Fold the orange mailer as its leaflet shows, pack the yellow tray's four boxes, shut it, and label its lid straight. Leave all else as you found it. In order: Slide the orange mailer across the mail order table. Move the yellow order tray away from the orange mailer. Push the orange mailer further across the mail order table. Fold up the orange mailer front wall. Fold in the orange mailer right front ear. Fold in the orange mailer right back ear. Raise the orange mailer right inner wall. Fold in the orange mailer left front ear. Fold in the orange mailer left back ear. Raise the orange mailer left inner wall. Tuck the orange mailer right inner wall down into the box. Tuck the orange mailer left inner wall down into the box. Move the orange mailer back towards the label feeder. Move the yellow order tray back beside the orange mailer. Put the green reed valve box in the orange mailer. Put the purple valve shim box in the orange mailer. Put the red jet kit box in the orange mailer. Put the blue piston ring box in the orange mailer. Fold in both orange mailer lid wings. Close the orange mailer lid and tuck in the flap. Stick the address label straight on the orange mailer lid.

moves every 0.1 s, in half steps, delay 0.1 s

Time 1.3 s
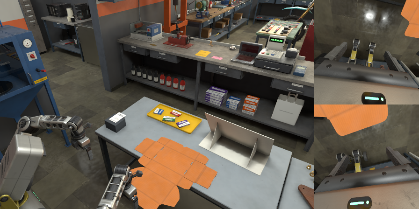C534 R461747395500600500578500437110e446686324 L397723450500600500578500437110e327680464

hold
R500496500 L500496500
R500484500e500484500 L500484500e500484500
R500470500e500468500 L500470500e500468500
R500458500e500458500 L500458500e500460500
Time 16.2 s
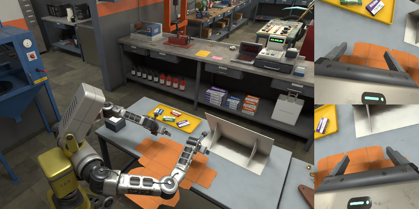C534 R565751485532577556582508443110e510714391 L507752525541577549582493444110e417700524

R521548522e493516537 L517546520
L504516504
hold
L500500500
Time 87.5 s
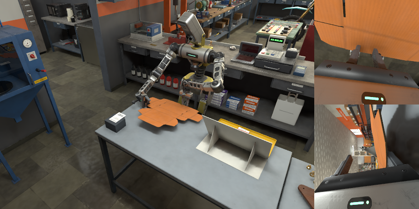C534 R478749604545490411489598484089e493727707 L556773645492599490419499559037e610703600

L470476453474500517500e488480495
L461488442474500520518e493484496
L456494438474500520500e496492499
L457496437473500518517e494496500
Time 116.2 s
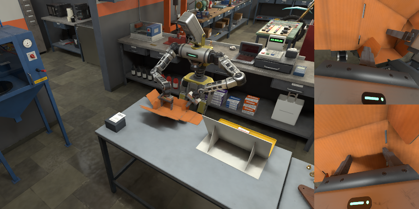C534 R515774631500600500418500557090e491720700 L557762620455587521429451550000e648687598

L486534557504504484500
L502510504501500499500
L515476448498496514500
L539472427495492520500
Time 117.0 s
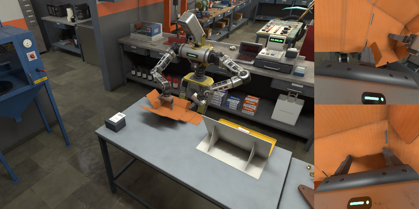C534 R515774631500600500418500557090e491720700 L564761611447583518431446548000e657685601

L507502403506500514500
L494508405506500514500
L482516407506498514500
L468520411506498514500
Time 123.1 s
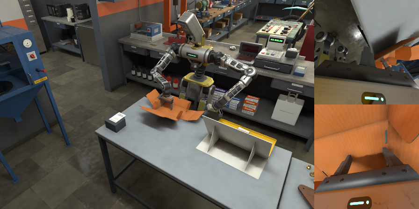C534 R515774631500600500418500557090e491720700 L588772599438577517424448462000e673682611

L474436514476526511500
L471440517478526512500
L464444521479526511500
L460448526478526510500
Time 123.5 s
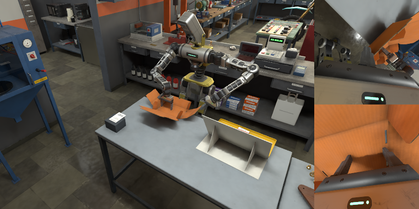C534 R515774631500600500418500557090e491720700 L582755602435574516424435491000e677679615

L455454529476526511500
L450460531478526512500
L446466535478528512500
L445474537479526511500
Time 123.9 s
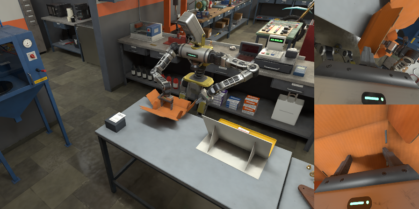C534 R515774631500600500418500557090e491720700 L573744609432572517431430518000e676679613

L441484538481522509500e456500465
L435492541485518508500
L433502544493510505500
L441508541
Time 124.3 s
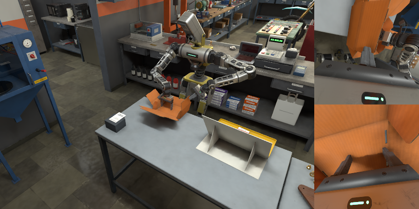C534 R515774631500600500418500557090e491720700 L560740618430569518441430540000e667679606

L493500505
L551492462
L578500441
L581516441
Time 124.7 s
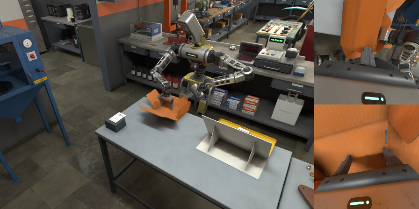C534 R515774631500600500418500557090e491720700 L558740619430569518442430541000e665679605

L575534444
L570548447
L563562452
L553566459
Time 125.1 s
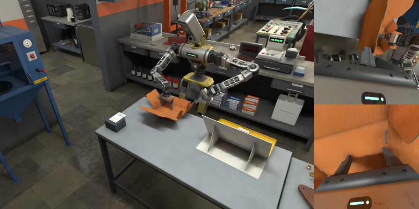C534 R515774631500600500418500557090e491720700 L575746607430569518442430540000e677678614

L530542476
L510516492
hold
hold
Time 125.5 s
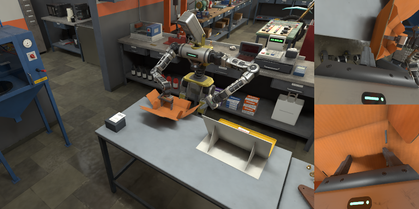C534 R515774631500600500418500557090e491720700 L583755602430569519442430541000e678679615

L511502518494514497500
L524500536490528493500
L527498541488532492500
L520496537488532492500
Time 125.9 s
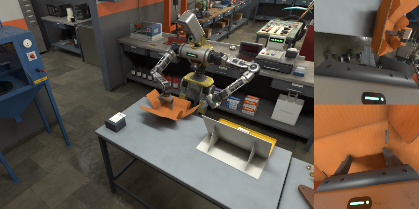C534 R515774631500600500418500557090e491720700 L585755605432570521444432547000e679678617

L510488534488532492500
L500480530490534493500
L488474522490534493500
L480468517488532492500
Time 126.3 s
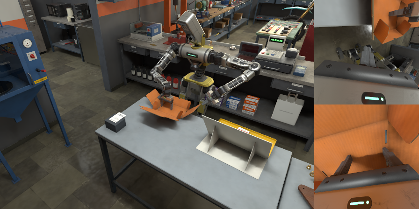C534 R515774631500600500418500557090e491720700 L589752614444577531456441568000e680678618

L474464514490532491500
L469462510490532491500
L465464503490532493500e454494458
L463470499490532493518
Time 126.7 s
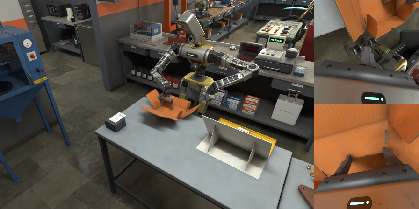C534 R515774631500600500418500557090e491720700 L584744618458583536471450582000e674678612

L460478493488532492500
L458484486488532492539
L455492478490532493500
L453498474490532493520
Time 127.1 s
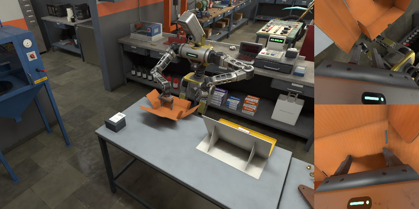C534 R515774631500600500418500557090e491720700 L576739617470588537488458590032e661677602

L453502471490532493500e422490467
L452502470487532494520e424490474
L453502468487532494500e423492481
L453504468488532492520e421492485
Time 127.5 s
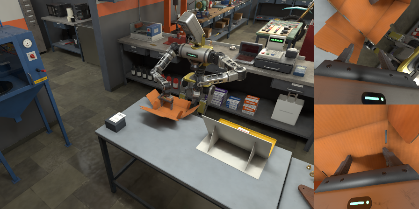C534 R515774631500600500418500557090e491720700 L565738611486593534512467594080e644675595

L453504468488532492500e420494490
L452504470488532495507e423494495
L455508470488532495500
L456512468488530492500
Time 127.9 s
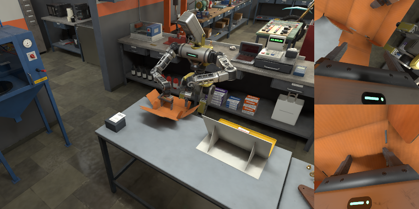C534 R515774631500600500418500557090e491720700 L555739604499596528533474591107e626673593

L459516471488530492500
L463524475490530493500
L475542480493520496500
L485556489496510499500
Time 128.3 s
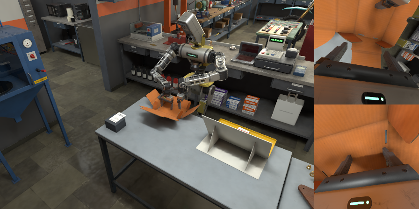C534 R515774631500600500418500557090e491720700 L546742598510598519553479582108e611674594

L494550495
L499534499
L508516515500500500500
L520502532501502499500e515490495
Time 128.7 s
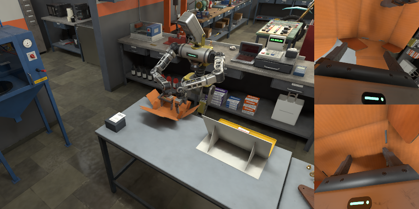C534 R515774631500600500418500557090e491720700 L544751597511598516556480580108e607679595

Re501504501 L529504543503504497500
L530510544506504497500
L530518541
L527522538507502495500
